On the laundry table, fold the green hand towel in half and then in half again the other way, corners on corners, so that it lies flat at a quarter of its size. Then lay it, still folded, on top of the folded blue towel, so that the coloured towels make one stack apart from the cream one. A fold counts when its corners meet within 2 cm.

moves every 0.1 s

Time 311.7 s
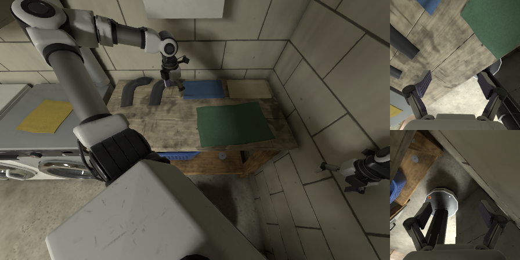C557 R636640279500600500571500430096e604521246 L477617382500600500571500430096e410538348

R500499499500500500460 L499499498500500500460
R498500506501498500500 L504502494500498500500
R495501517503495499500 L512507487499496500500
R493503528506490498500 L520513479498492501500
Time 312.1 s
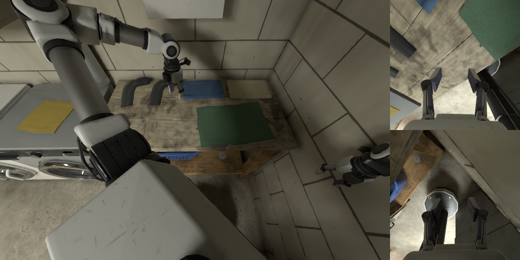C557 R635640283501600502574501433055e603521248 L480619380500600499574500432056e413535349

R492504535509486497500 L524516475497489501500
R491504537510484497500 L526516474497487501500
R491504536511483497500 L525515475497487500500
R491503533511482497500 L523514476496486500500
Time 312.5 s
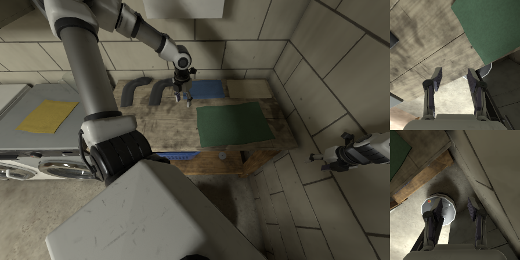C558 R631642297503599514587504450056e597524255 L489626371498600495584499445056e431522350

R492502531511482497500 L521513477496486500500
R492502531511482497500 L521513478496486500500
R493503530512482497500 L521513478496486500500
R493503531512482497500 L522513479496485500500
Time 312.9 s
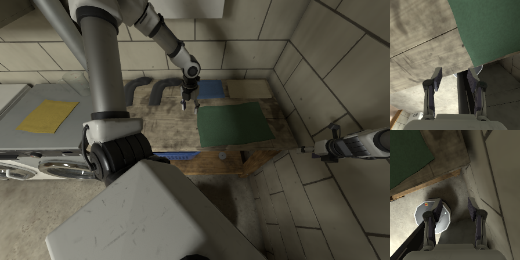C558 R628643310503596528596505473056e594527259 L497632363498599489593498462056e450516351

R493503531512482497500 L522513478496484500500
R492503532511482497500 L522514478496484500500
R492503533511482497500 L523515476496484500500
R491504537511482497500 L525517474495483500500
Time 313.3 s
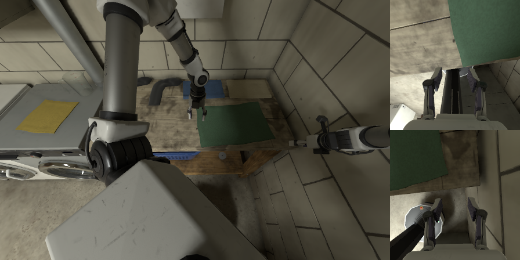C557 R625645321499592539600504494056e593532263 L505637356498599485598498480056e468515350

R490505542511483498500 L528519472495481501500
R486509546509486498500 L531523469495481501500
R482515548507491499500 L532527467495481500500
R476524541 L527534468495485499500
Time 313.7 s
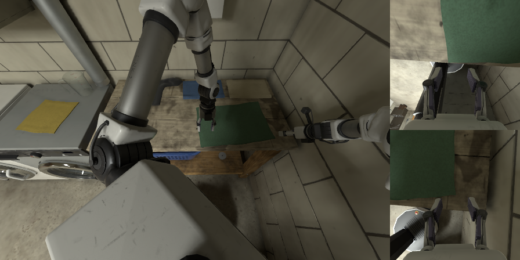C557 R619650341493587549599500513056e591543269 L518647343501598478600501507056e493518346

R471534529 L517541473497490499500
R471535517 L507541480
R477531509 L499535487
R486519504 L497522493
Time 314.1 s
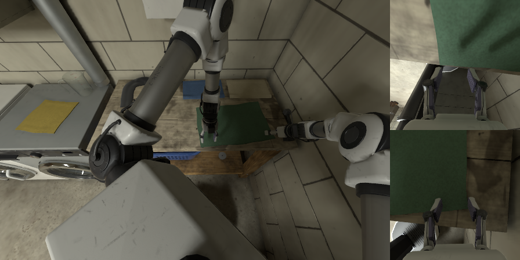C558 R610662348493587549599500513056e586555275 L520662336502597476599501513056e509530345

hold
R498501498
hold
hold
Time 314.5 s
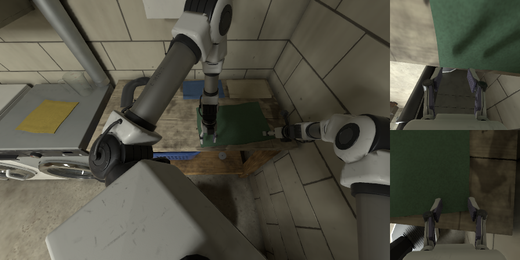C558 R609664348493587550599500513056e586557276 L520663336503597476599500513056e509532346

hold
L500500499
R500499497 L501500498
R500498496 L501499496
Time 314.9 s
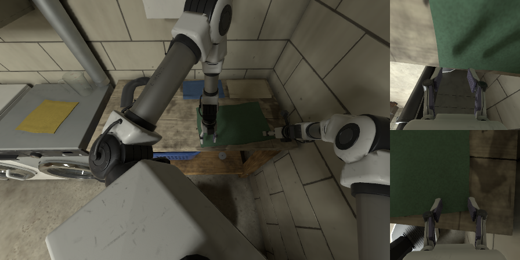C558 R609664348493587550599500513056e586557275 L520664336503597476599500513056e509532346

L501499496
hold
hold
R499500498
R499503496 L501503498
